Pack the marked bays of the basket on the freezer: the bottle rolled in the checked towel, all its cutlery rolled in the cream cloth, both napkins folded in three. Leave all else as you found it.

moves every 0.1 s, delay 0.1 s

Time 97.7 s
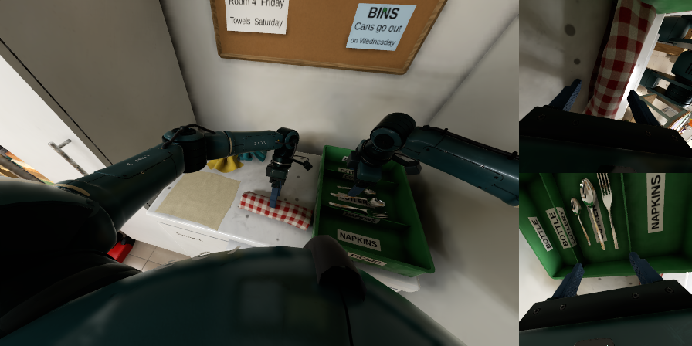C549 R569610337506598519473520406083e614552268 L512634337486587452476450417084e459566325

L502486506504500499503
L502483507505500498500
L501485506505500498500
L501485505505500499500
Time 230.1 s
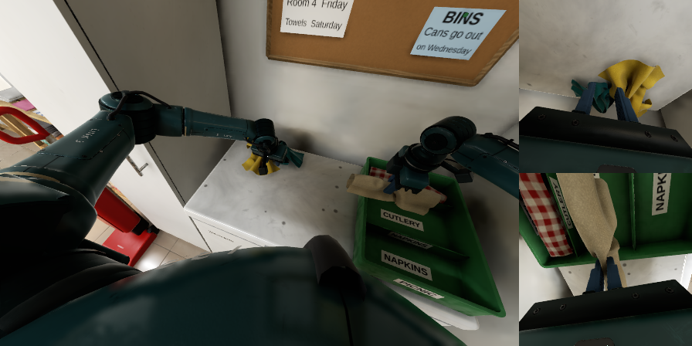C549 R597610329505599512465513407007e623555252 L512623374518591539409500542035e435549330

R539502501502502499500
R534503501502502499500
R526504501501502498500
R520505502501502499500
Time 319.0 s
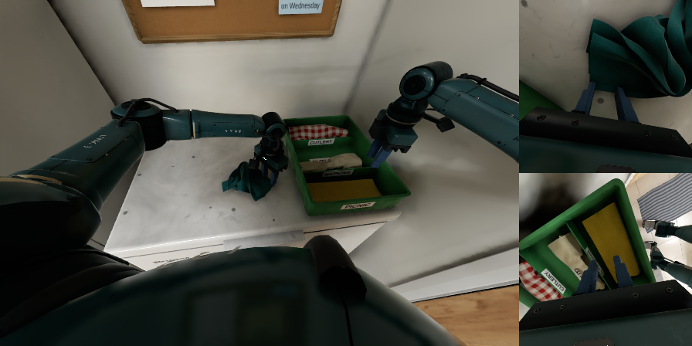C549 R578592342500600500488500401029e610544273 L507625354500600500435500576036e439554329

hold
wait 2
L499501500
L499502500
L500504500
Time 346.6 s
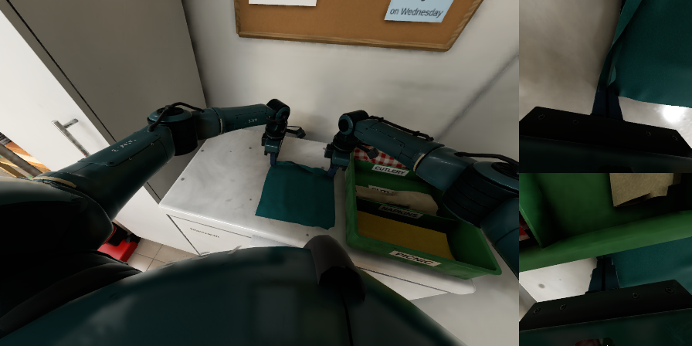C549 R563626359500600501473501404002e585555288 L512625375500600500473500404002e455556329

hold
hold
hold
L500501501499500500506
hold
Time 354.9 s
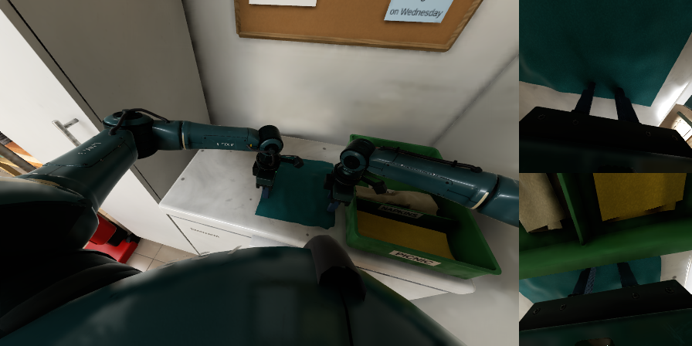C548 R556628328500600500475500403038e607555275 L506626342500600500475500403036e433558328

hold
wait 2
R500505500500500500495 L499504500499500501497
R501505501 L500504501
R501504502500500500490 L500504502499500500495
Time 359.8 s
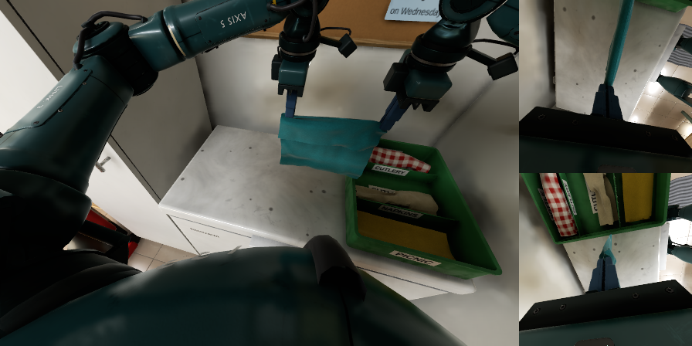C548 R567558336504599513476513404002e611523272 L517557349503599514476514404002e444524331

R500501500501500500500
hold
hold
hold
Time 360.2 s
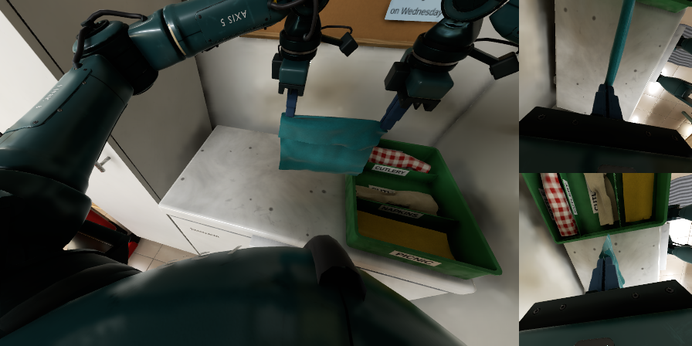C549 R567558336504599514475514404002e611523271 L517557349503599514476514404002e444524330

hold
hold
hold
hold
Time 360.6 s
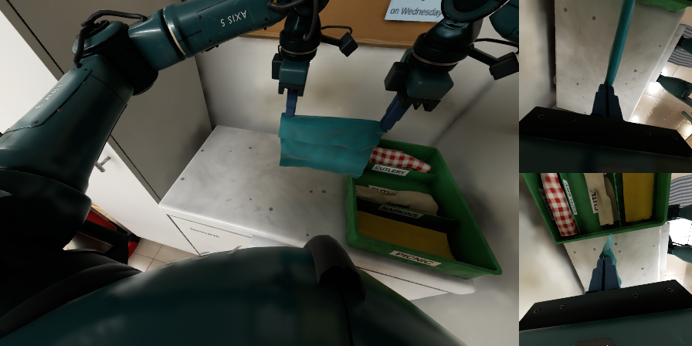C549 R567559336504599514475514404002e611523271 L517557349503599514476514404002e444524330

hold
hold
hold
B500501495
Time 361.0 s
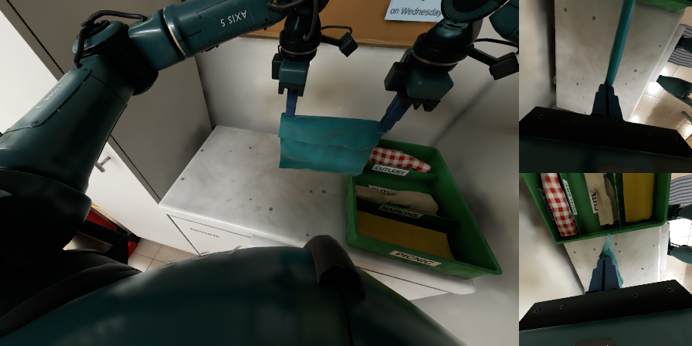C549 R567559336504599514476514404002e611523271 L517557349503599514476514404002e444524330

B499503483
B498506467
B497508451
B496510439
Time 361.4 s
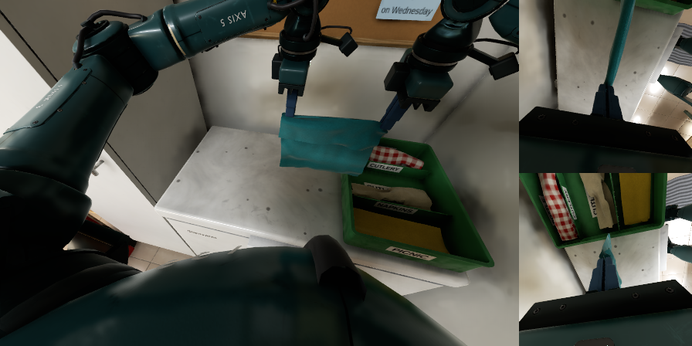C549 R567559336504599514476514404002e612523269 L517557349503599514476514404002e446524331

B496511431
B496512428
B496512429
B496511434
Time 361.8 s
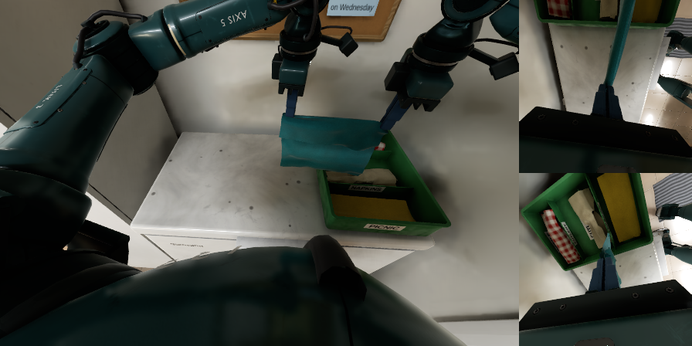C549 R567559336504599514476514404002e612523268 L517557349503599514476514404002e446524332

B497510444
B498507458
B499504474
hold
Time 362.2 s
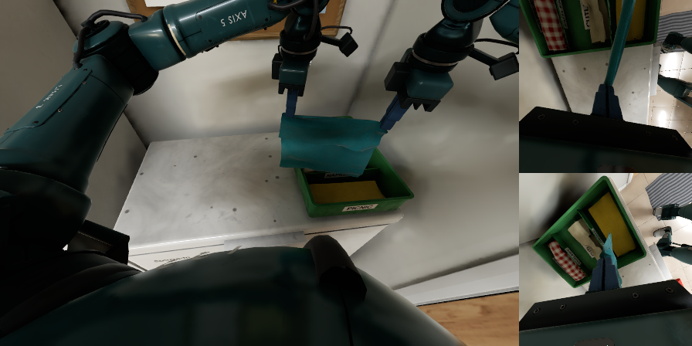C549 R567559336504599514476514404002e611523270 L517557349503599514476514404002e445524331

hold
hold
hold
hold
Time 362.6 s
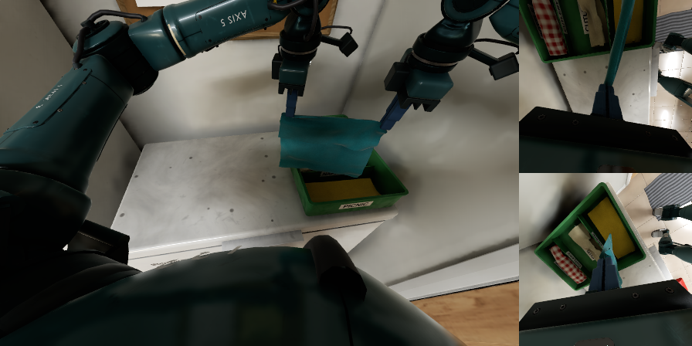C549 R567559336504599514476514404002e611523271 L517557349503599514476514404002e444524330

hold
hold
hold
hold
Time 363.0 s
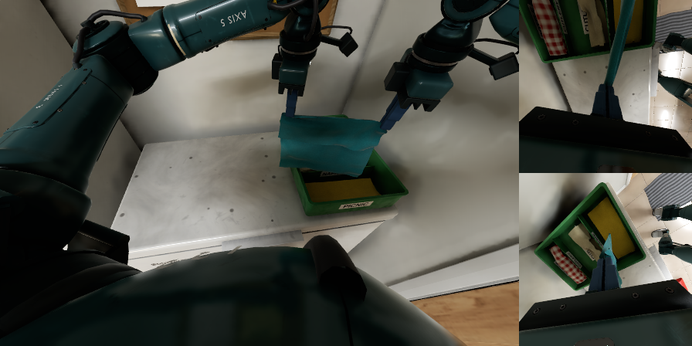C549 R567559336504599514476514404002e611523271 L517557349503599514476514404002e444524330

hold
R508500505499496500500 L507500497499496500500e506494499
R517500509499493500500 L514500494499493500500e513488498
R523500511498491501500 L519500493499491500500e518490498
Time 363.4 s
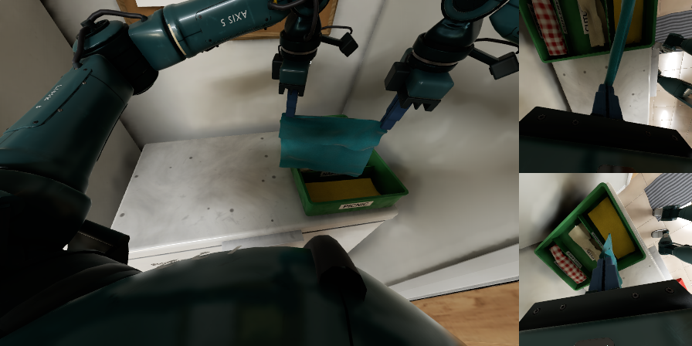C549 R569558337503599513479514403002e612523271 L519557349503599513479513403002e447522330

R523500511498491501500 L520500493499491500500e520494498
R521500511498491500500 L519501493498491500500
R521500511499491500500 L519500493498491500500
R521500510498491500500 L520500494498491501500
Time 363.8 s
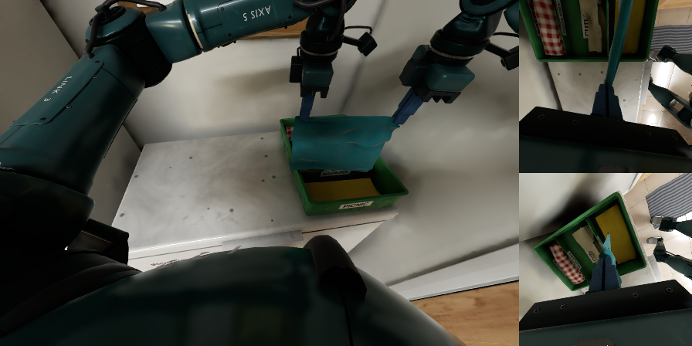C549 R578558342501599511492511401002e611524271 L527557346501599511492511401002e455520329

R522500510498492500500 L521501494498492501500
R522501509498492500500 L522501495498492500500
R523501509498492500500 L523501495498492499500
R523501509498492499500 L524501495498492499500
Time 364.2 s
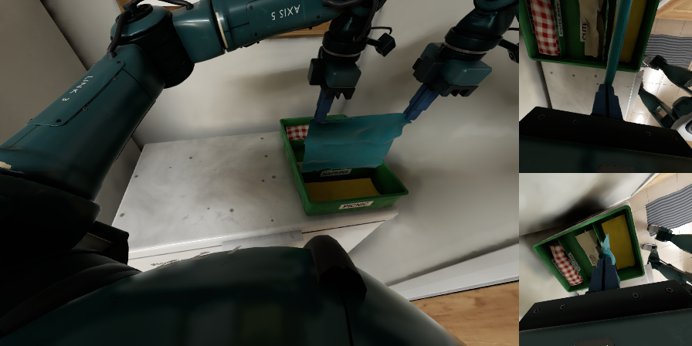C549 R589559346499600508505508400002e610524272 L537557343500600508506508400002e465519327

R521501508498493499500 L522501495498493500500
R513500505498495499500 L514501497498495500500
R505500502
R500500500500500500500
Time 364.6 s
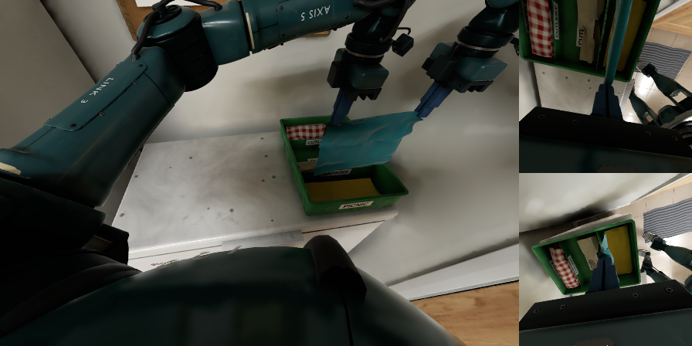C549 R594559349499600505513505401002e608524274 L543558342499600505513505401002e472520325

hold
hold
hold
hold
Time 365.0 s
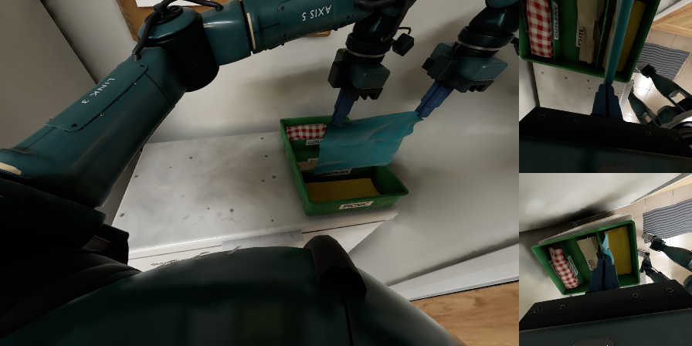C549 R594559349499600505512505401002e608524274 L543558342500600505513505401002e472520325

hold
hold
hold
hold
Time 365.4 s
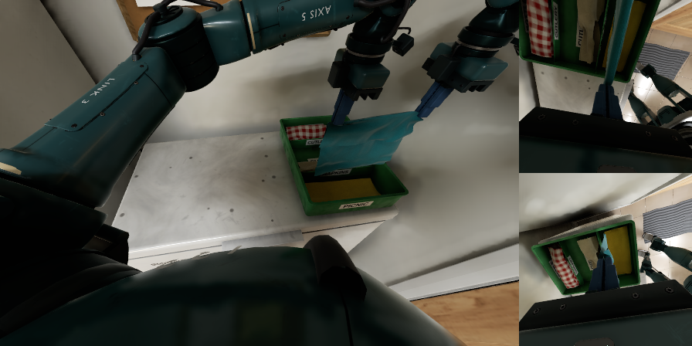C549 R594559349499600505512505401002e608524274 L543558342500600505513505401002e472520325

R498510501499500500500 L498510501
R497520501 L496520502499500500500
R496525501498500500500 L496525502497500500500
R498522500498500500500 L497523501
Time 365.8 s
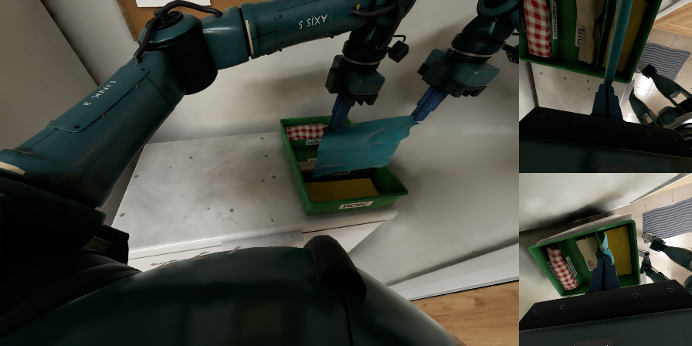C549 R593565349499600504512504401002e609527274 L542564343500600503513503401002e470523327

R498519500498500500500 L498520500498501500500
R500517500498500499500 L499517500
R500516500e500502500 L500515500498500500500
R500515499499500500500e501503500 L500515499
